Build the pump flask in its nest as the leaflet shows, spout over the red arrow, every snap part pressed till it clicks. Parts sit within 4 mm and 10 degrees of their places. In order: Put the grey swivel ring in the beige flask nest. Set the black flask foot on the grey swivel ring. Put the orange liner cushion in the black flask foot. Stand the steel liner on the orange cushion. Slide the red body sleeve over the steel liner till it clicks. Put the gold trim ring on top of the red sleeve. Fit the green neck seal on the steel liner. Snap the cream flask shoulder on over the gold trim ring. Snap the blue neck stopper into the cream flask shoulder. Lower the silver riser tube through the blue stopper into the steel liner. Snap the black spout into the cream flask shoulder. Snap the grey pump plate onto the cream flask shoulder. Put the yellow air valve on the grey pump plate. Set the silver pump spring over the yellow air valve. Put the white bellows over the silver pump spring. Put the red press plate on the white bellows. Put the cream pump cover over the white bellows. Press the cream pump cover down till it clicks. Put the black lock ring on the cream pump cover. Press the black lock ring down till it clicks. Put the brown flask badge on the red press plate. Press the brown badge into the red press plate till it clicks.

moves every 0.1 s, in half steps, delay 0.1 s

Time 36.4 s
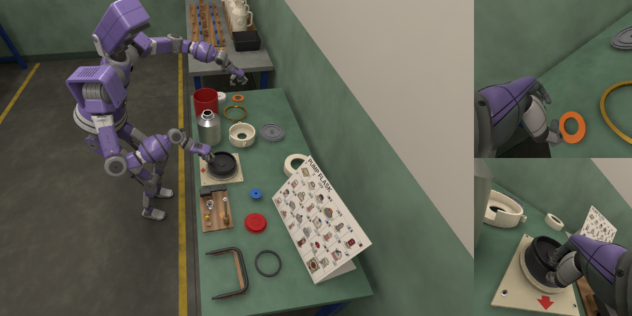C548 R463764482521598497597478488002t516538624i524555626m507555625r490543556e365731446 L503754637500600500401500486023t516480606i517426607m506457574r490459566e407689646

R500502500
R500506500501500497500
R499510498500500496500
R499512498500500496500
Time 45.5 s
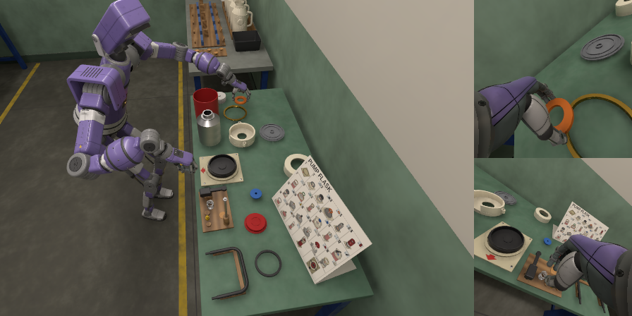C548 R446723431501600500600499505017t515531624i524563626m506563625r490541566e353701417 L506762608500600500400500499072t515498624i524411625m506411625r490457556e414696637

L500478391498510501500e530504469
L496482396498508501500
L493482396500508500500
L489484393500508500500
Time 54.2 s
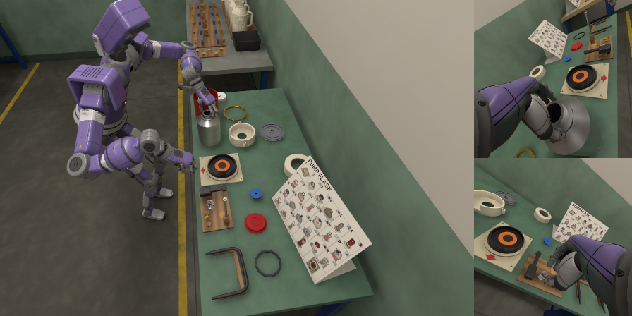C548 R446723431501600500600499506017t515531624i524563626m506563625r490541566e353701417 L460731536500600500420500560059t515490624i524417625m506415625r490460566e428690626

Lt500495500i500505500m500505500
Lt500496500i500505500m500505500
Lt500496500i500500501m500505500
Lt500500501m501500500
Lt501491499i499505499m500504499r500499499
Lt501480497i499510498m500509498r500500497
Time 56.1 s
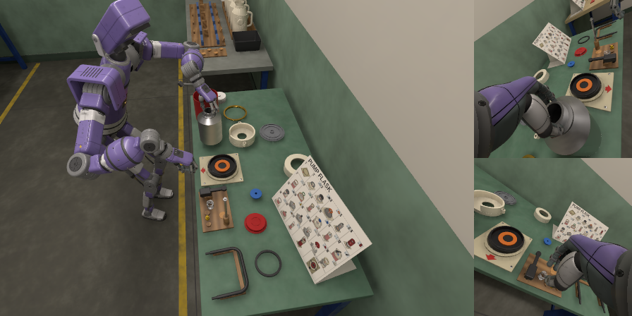C548 R446723431501600500600499505017t515531624i524563626m506563625r490541566e353701417 L464720528500600500417500556046t515483624i525423626m507423625r490458556e436686616

L532466401500490500500e536478396
L533474399499488498500e527478393
L533482396499486498500e517482389
L533492399499486498500e507484391
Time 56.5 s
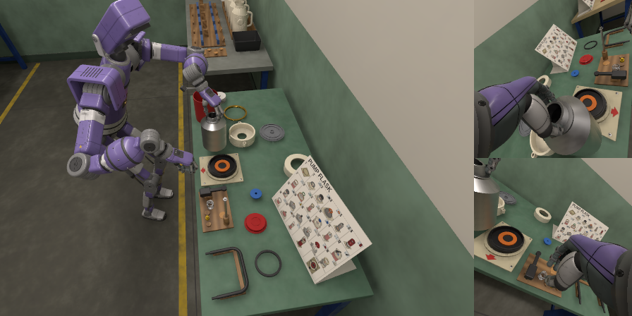C548 R447723431501600500600499505017t515531624i524563626m506563625r490541566e353700417 L471713507500600500413500549046t515483624i525423626m507423625r490458556e444681593

L529502408499488498500e499488401
L525508420499490498500e492494413
L521514437499490498500e489498431
L518514453499492498500e489498450
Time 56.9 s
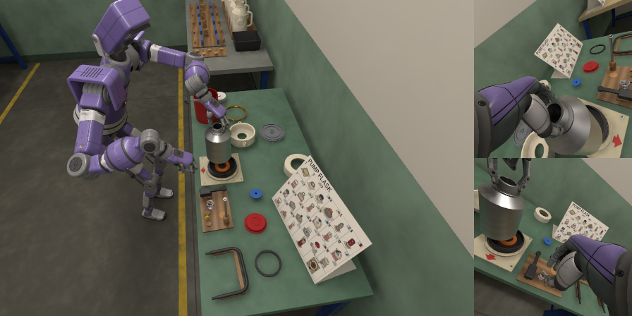C548 R446723431501600500600500505017t515531624i524563626m506563625r490541566e353701417 L478713487499600500409499541046t515483624i525423626m507422625r490458556e445679571

L511514472e493498474
L506512487499498498500e498496489
L502506496e501496497
L500502500e501498502
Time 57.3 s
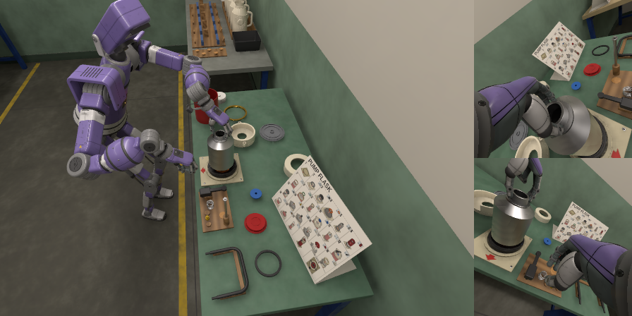C548 R446723431501600500600499506017t515531624i524563626m506563625r490541566e353701417 L480717479500600500407500537046t515483624i525423626m507423625r490458556e443678563

L500498500499500498500
hold
hold
L500498500
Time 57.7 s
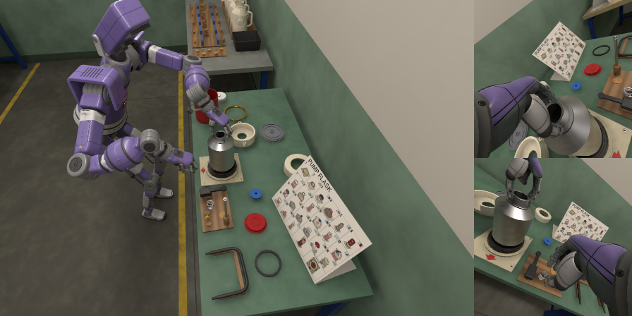C548 R446723431501600500600499506017t515531624i524563626m506563625r490541566e353701417 L480717479500600500407500537046t515483624i525423626m507423625r490458556e443678563

L500504500e501494502
L499508498e501490502
L500508500e501490502
L500508500e501494502
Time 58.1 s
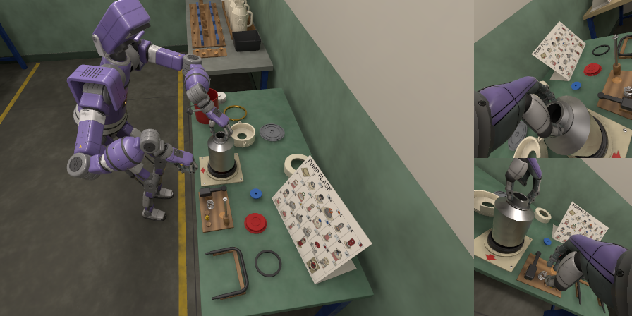C548 R446723431501600500600499506017t515531624i524563626m506563625r490541566e353700417 L480719479500600500407500537046t515483624i525423626m507423625r490458556e443677563

L498508501e501500502
L498508501e500504500
L500508500e500504500
L500508500e500504500
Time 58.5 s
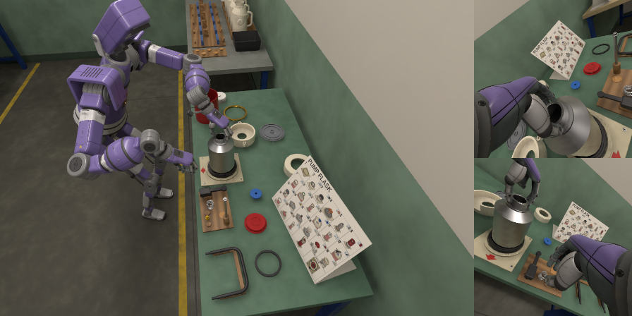C548 R446723431501600500600499505017t515531624i524563626m506563625r490541566e353701417 L480721479500600500407500537046t515483624i525423626m507423625r490458556e443677564

L500508500e500504500
L500506500
hold
hold
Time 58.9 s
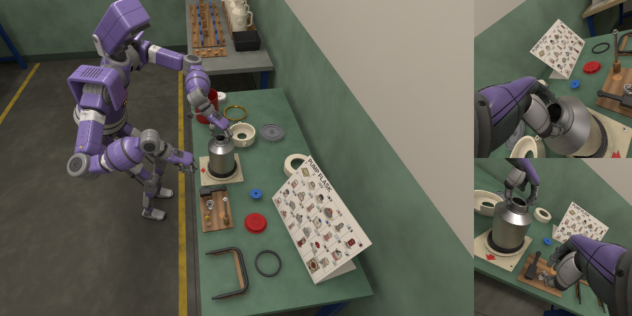C548 R446723431501600500600499506017t515531624i524563626m506563625r490541566e353701417 L480723479500600500407501537046t515483624i525423626m507423625r490458556e443678564

L500502500t501486498i499507499m500507498
L500500500t500501500i500501500m500501500
L498498501i500499500m500499500
Lt500501500i500498500m500498500
L500498500t500501500i500498500m500498500
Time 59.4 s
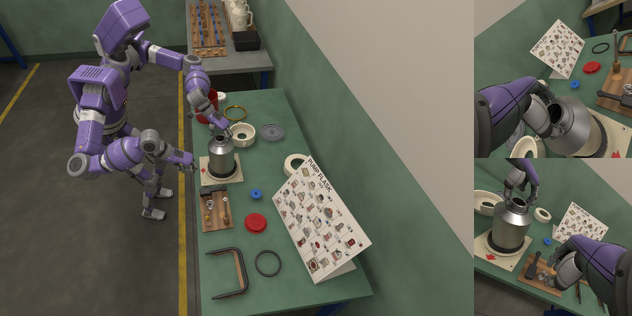C548 R446723431501600500600499506017t515531624i524563626m506563625r490541566e353701417 L480723479500600500407500537050t515486625i525421626m507421626r490458556e443678563

Lt500502500i500497500m500497500
L500496500t500507500i499492500m500493500r500501504
Lr500501505
Li499496500m500497500r500501505
Lr500501506
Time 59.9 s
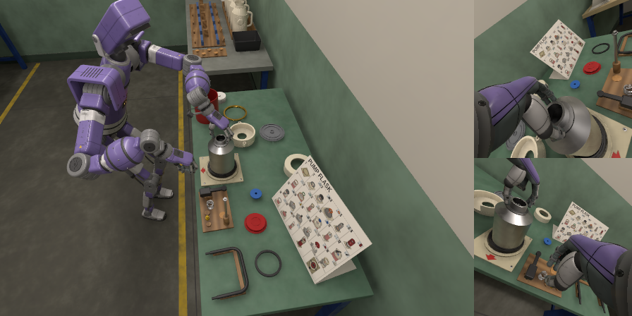C548 R446723431501600500600499506017t515531624i524563626m506563625r490541566e353701417 L480722479500600500407501537064t515492625i524413626m507414626r490459560e443678564

hold
Lr500500503
L500496500
L500480500r500500501
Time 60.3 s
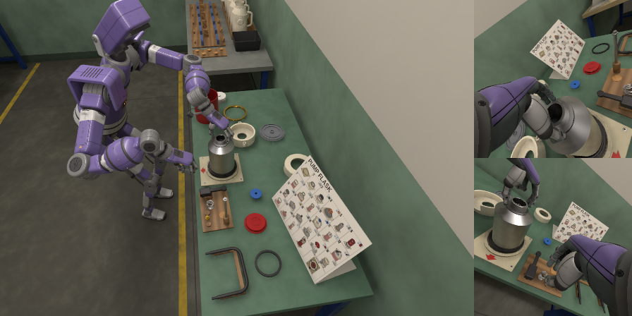C548 R446723431501600500600499506017t515531624i524563626m506563625r490541566e353701417 L480722479500600500407501537064t515493625i524413626m507414626r490460565e443678564

L500460500500502500500t500498500i500502500m500503500
L500448500499510498500t500492500i500507500m500509500
L500442500497518495500t500488500i500511500m500512500
L499438498496526493500t499489500i500511500m500513500
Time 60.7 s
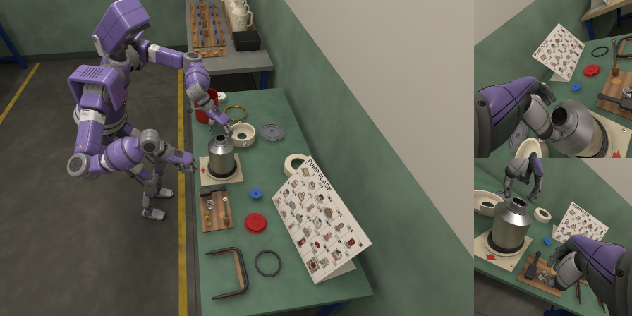C548 R446723431501600500600499506017t515531624i524563626m506563625r490541566e353701417 L480715479501600499408501540059t516490625i524416626m507418626r490460566e444674564

L500430500495532492500t499490500i500512500m500512500e508466528
L500424500494536490500t500490500m500506500
L500420500494536490500t500495500i500506500m500504500
L500422500493534493500t500496500i500504500
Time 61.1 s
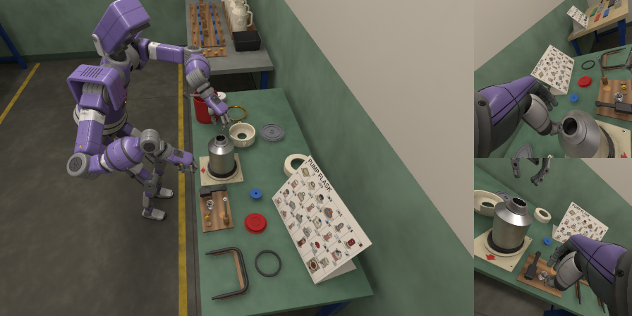C548 R446723431501600500600499506017t515531624i524563626m506563625r490541566e353700417 L481699479507600495420509560030t515477625i524431626m507432626r490460566e446668570

L500416500491534494500t500498499i500503499m500503499
L502416503491534494500t501493498i500505499m499504498r500500498
L502412506490534492500t500499500i500501500m499500500r499500500
L499408510490534495500r500500501e501466516
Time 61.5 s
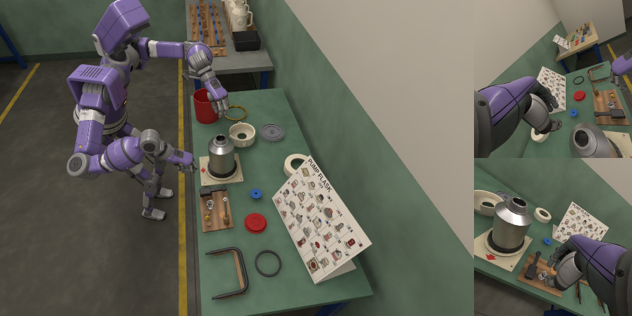C548 R446723431501600500600499506017t515531624i524563626m506563625r490541566e353701417 L481681479511599486439517578021t515471624i524436625m506436625r490460566e446662574

L498402515490534495500i500498500m500498501r500500501
L496400527490532495500i500499500
L493398538488532496500
L489414554489530498500
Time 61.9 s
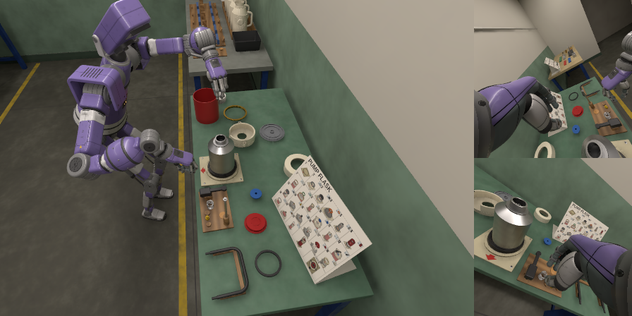C548 R446723431501600500600499506017t515531624i524563626m506563625r490541566e353701417 L480660482511596476462526589022t515472624i524435625m506435625r490460566e446655577

L485426569489526498500
L478444585489524498500
L475468594492522498500e496514576
L473492603493520500500
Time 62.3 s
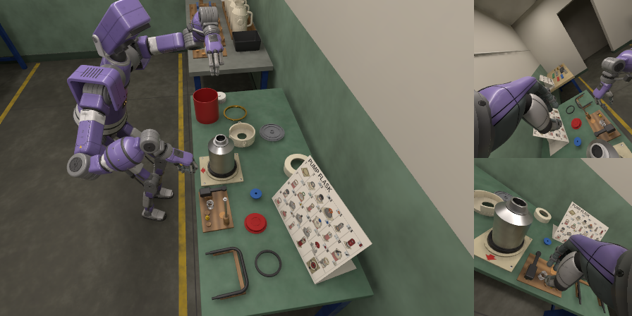C548 R446723431501600500600499506017t515531624i524563626m506563625r490541566e353701417 L475642498507593465484536592023t515472624i524435625m506434625r490460566e446654591

L471510604491516501500
L472528601492514503500
L472534598494512502500
L472544598494510502500
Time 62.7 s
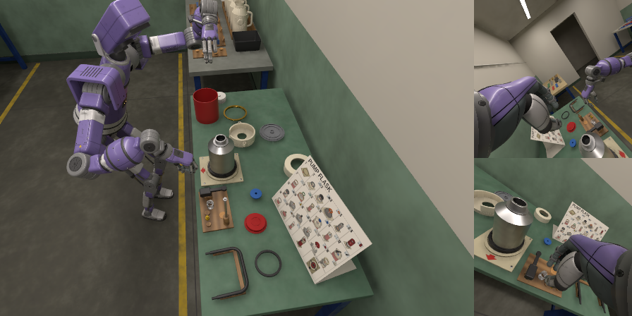C548 R446723431501600500600499506017t515531624i524563626m506563625r490541566e353700418 L469644518504591458494542591023t515472624i524435625m506434625r490460566e443662605

L472550594497508502500
L472556591497504502500
L473560588497502502500e440550585
L474562585497500502500
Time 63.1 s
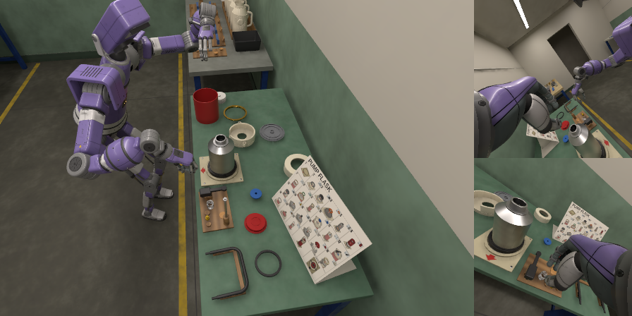C548 R446723431501600500600499506017t515531624i524563626m506563625r490541566e353700417 L463653538502589454499546589023t515472624i524435625m506434625r490460566e435675623

L475566587497498502500
L475568584497494502500
L476572582498492504500
L474574578499490503500
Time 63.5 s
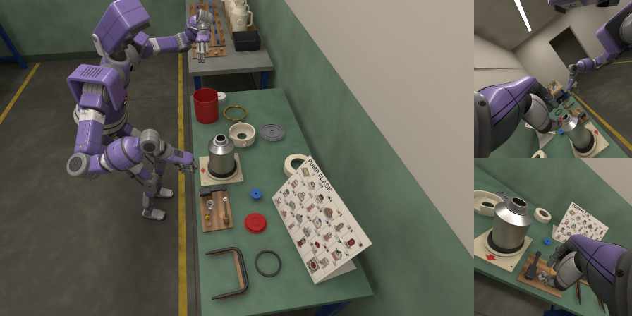C548 R446723431501600500600499506017t515531624i524563626m506563625r490541566e353701417 L457668559503587450496550586023t515472624i524435625m506434625r490460566e412685644

L474574575498488501500e377478575
L479560561498488501500e395456559
L484546546501490502500e427470534
L488542536503492501500e451512512
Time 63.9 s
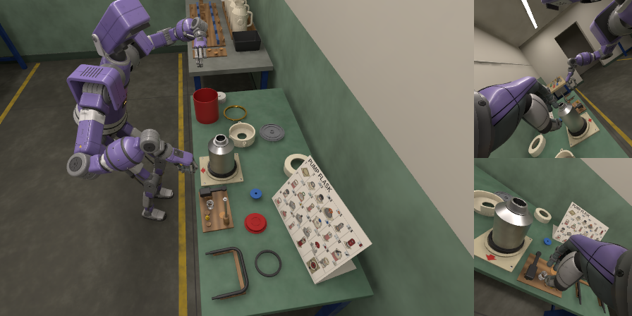C548 R446723431501600500600499506017t515531624i524563626m506563625r490541566e353701417 L452681573507586449489552585023t515472624i524435625m506434625r490460566e393681655

L489544538501492502500e456556497
L483560551500484500500e441588485
L479574563500478500500e419598478
L476582567501474502500e412588470
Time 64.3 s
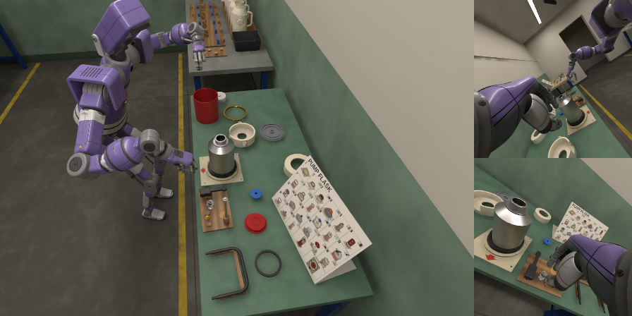C548 R447723431501600500600499506017t515531624i524563626m506563625r490541566e353701417 L449691582512586449482552584023t515472624i524435625m506434625r490460566e381691655

L477584564502472503500e409572465
L479590561504470502500e410560460
L480592555503468501500e410552455
L485592543503466501500
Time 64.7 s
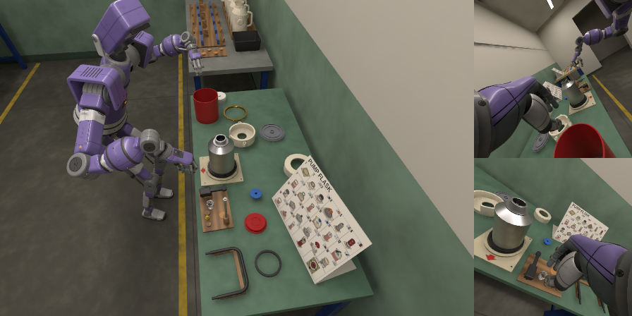C548 R446723431501600500600499506017t515531624i524563626m506563625r490541566e353701417 L444710596521586453464551578023t515472624i524435625m506434625r490460566e361708647

L489588531504468502500
L492574517503478501500
L495552508501490502500
L499526503501496502500
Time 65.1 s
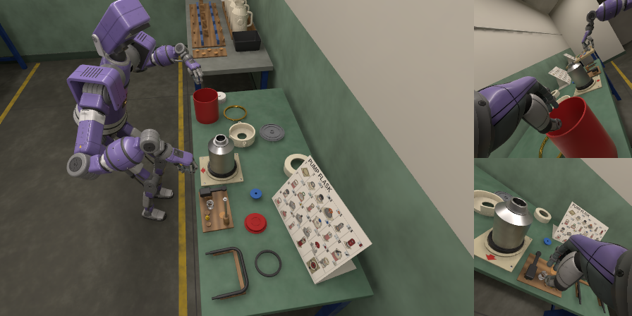C548 R446723431501600500600499506017t515531624i524563626m506563625r490541566e353701417 L442728603531586460448550569023t515472624i524435625m506434625r490460566e346716637

hold
hold
hold
hold
L499518498
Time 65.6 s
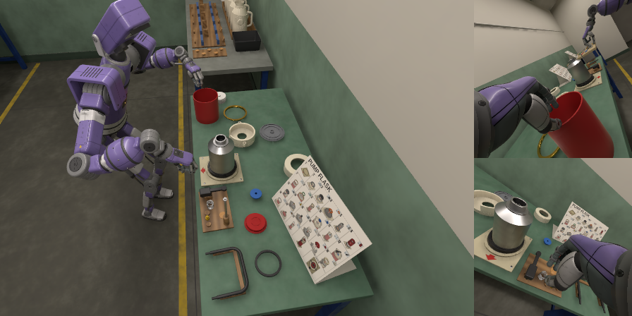C548 R446723431501600500600499506017t515531624i524563626m506563625r490541566e353701417 L442731604531587461446550568023t515472624i524435625m506434625r490460566e345717636

L497534499499500498500
L498542501
L500538500
L500526500
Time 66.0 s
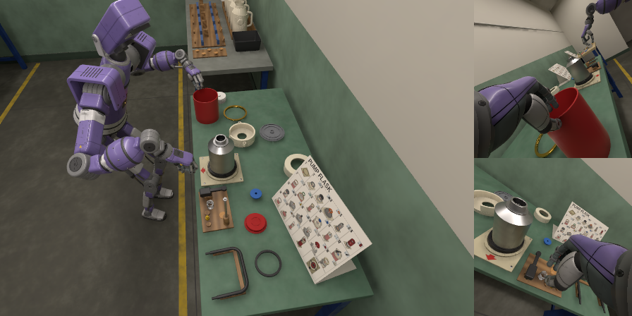C548 R446723431501600500600499506017t515531624i524563626m506563625r490541566e353701417 L441738604531586460447550568023t515472624i524435625m506434625r490460566e344720632

hold
hold
Lt500497500i500503500m500503500
Lt500494500i500505500m500505500
Li500505500m500505500
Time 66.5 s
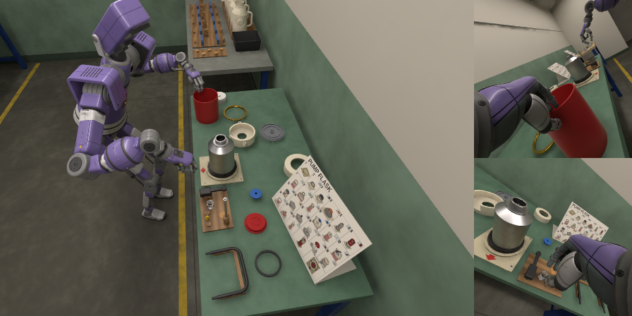C548 R446723431501600500600499506017t515531624i524563626m506563625r490541566e353701417 L441740604531586461447550568021t515472624i524435625m506435626r490460566e344720632

Lt500495500i500505500m500506500
Lt500495500i500505500m500505500
Lt500495500i500505500m500506500
Lt500497500i500506500m500506500
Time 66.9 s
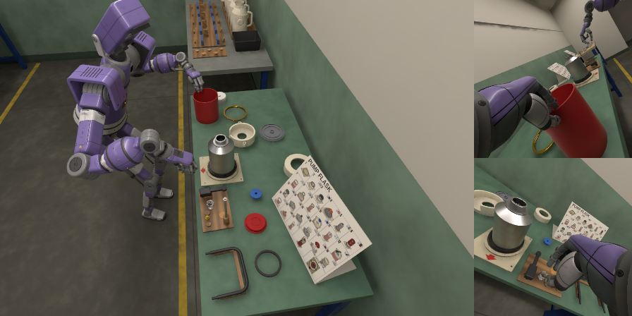C548 R446723431501600500600499506017t515531624i524563626m506563625r490541566e353701417 L441740604531586461447550568008t515465625i524442626m506442626r490460566e344720632

Lt500501500i500506500m500506500
Lt500495498i499502499m500502498
Lt501486495i498504497m500504496r500500498
Lt502478492i498507496m500506495r500500497
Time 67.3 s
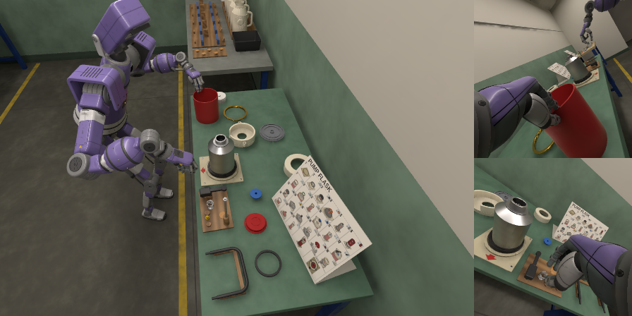C548 R446723431501600500600499506017t515531624i524563626m506563625r490541566e353701417 L441740604531586461447550568003t515465625i524447626m506447626r490460566e344720632

Li498508496m499508495r500500497
Lm499509495r500500497
Li498509496m499510495r500500497
Lr500500497
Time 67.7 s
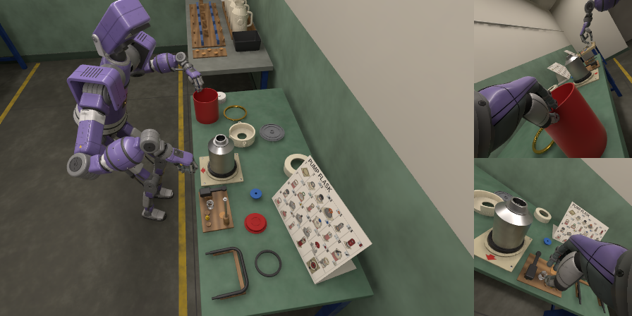C548 R446723431501600500600499506017t515531624i524563626m506563625r490541566e353701417 L441741604531587461447550568000t515460624i523446625m506446625r490460563e344720632

Lr500499497
hold
Lr500499497
hold
L502498499
L502492499r500499499
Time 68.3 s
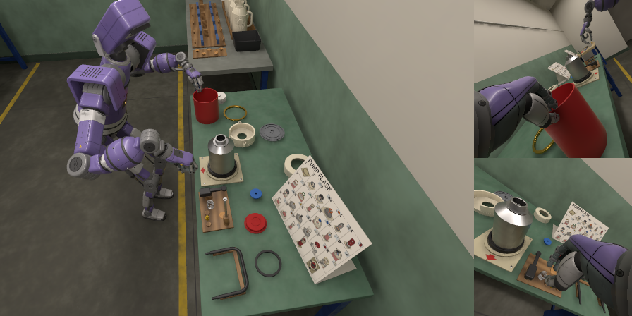C548 R446723431501600500600499506017t515531624i524563626m506563625r490541566e353701417 L441741604531587461447550568000t515460624i523446625m506446625r490458557e344720632

L504484495500502500500
L509472487500504500500
L517458478499506498500
L525446465499510498500
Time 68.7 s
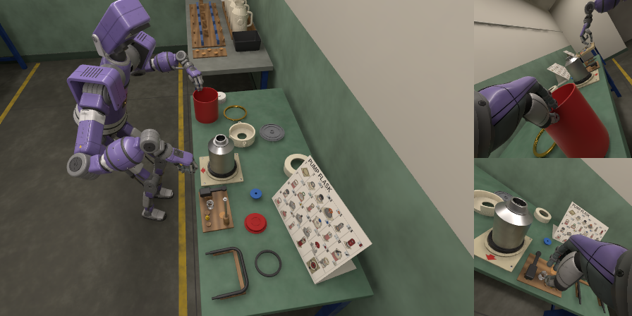C548 R446723431501600500600499506017t515531624i524563626m506563625r490541566e353701417 L442737602530587461447550569000t515460624i523446625m506445625r490458556e346719634

L532438454498512501500
L537432443498512501500
L541428434499512498500
L542428424499510498500
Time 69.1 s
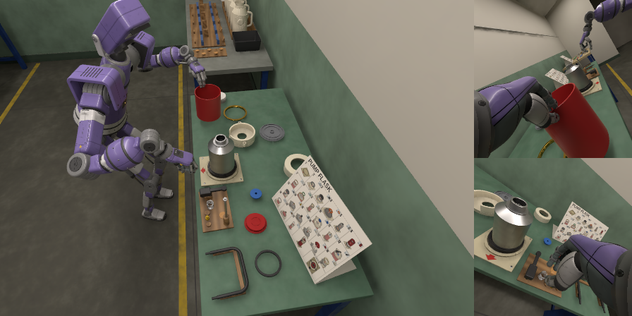C548 R446723431501600500600499505017t515531624i524563626m506563625r490541566e353701417 L449724593527587458453550573000t515460624i523446625m506445625r490458556e358716641

L540432420499510498500
L537434420497508499500
L533434418497506499500
L529436415498506497500
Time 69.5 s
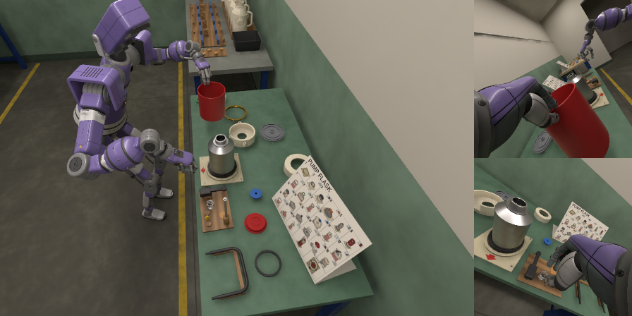C548 R446723431501600500600499505017t515531624i524563626m506563625r490541566e353701417 L458710576523587457459549577000t515460624i523446625m506445625r490458556e379708647

L528436414498504497500
L526436410
L524436407
L521438406
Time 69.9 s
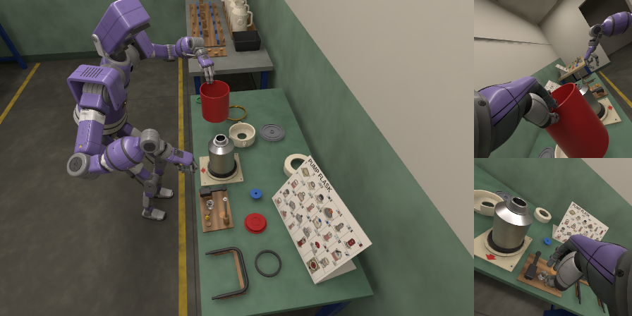C548 R446723431501600500600499505017t515531624i524563626m506563625r490541566e353701417 L464696557522587456461549578000t515460624i523446625m506445625r490458556e400702643

L515440405497498499500
L512442400497496499500
L511446398496494498500
L507450399498492497500t503483493i498508497m499511494r500499500
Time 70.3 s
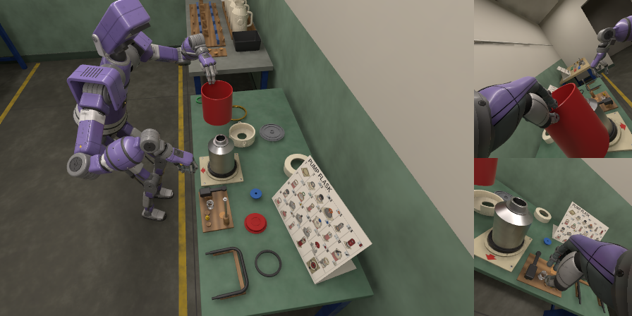C548 R446723431501600500600499505017t515531624i524563626m506563625r490541566e353701417 L469684537522587456460549577000t515460624i523446625m506445625r490458556e422700628

L503454396499490498500
L498466397497488499500
L496480396497488499500
L493500407499488498500
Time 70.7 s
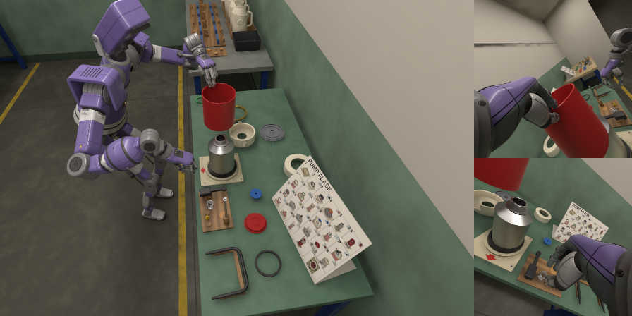C548 R446723431501600500600499505017t515531624i524563626m506563625r490541566e353701417 L470675515526587458455550574000t515460624i523446625m507446625r490457556e436695608

L492516420499488498500
L492532439499490498500
L493542455499492498500
L496544474497494499500
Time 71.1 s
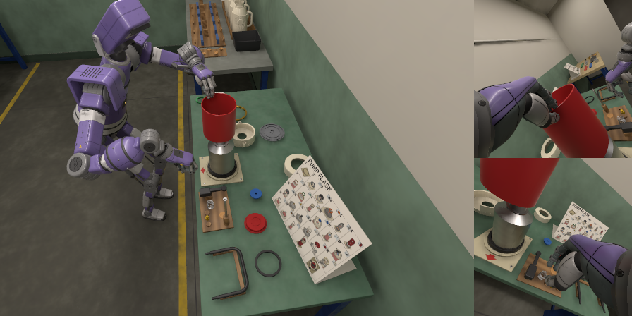C548 R446723431501600500600499505017t515531624i524563626m506563625r490541566e353701417 L469679496530587460448550570000t516460624i523446625m507446625r490457556e439697591

L498540489
L499528498
L500520500
hold
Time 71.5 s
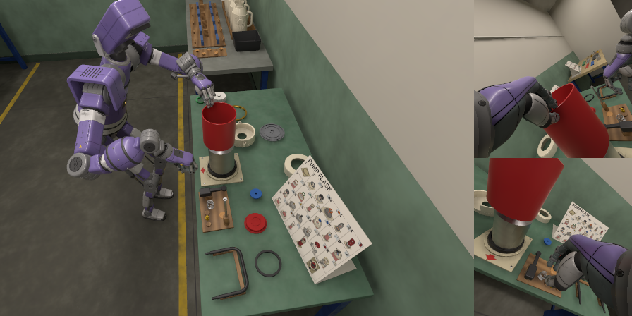C548 R446723431501600500600499506017t515531624i524563626m506563625r490541566e353701417 L469686494531587460447550568000t516460624i523445625m507446625r490457556e437701591

L499502498
hold
hold
hold
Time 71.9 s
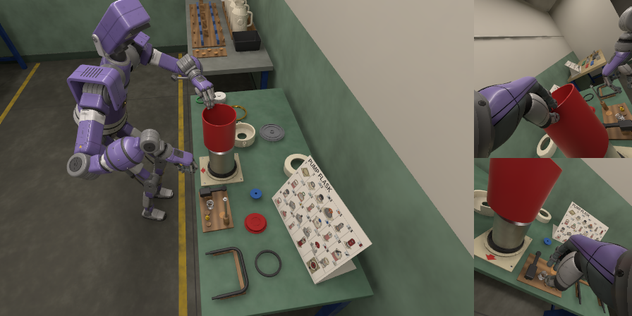C548 R446723431501600500600499506017t515531624i524563626m506563625r490541566e353701417 L469687494531586460447550568000t516460624i523445625m507446625r490457556e437702591

L498502501499500498500
L498506501500500496500
L497516499498500494500
L496524500497500495500
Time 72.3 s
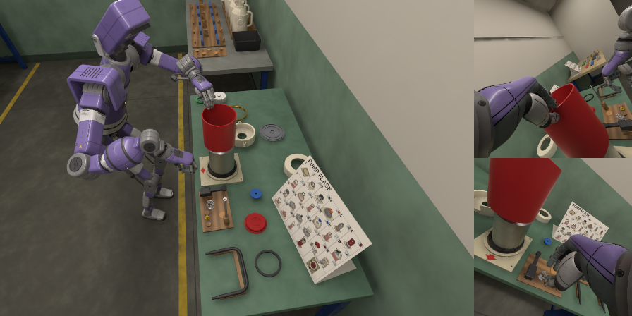C548 R446723431501600500600499506017t515531624i524563626m506563625r490541566e353701417 L468688494532586460448551568000t516460624i523445625m507446625r490457556e436703591

L496536500497500495500t501484494
L497548502
L498562501498500497500
L500568500
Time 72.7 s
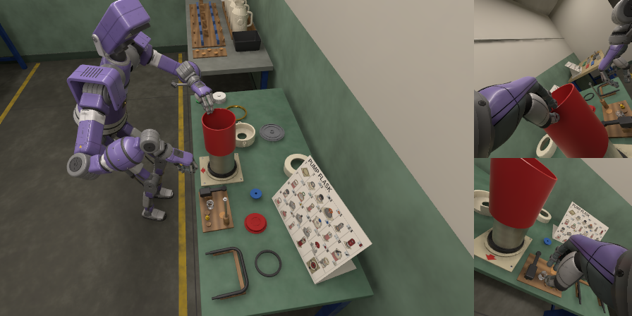C548 R446723431501600500600499506017t515531624i524563626m506563625r490541566e353701417 L468698494535584459449554567000t515460624i523446625m507446625r490457556e430711594

L500574500
L500578500
L500572500
L498566501
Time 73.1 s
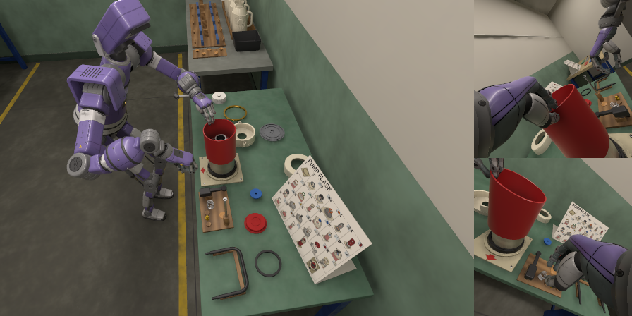C548 R446723431501600500600499506017t515531624i524563626m506563625r490541566e353701417 L468712494535584459450554567000t515460624i523446625m507446625r490457556e424717597

L500558500
L500544500
L500532500
L500520500
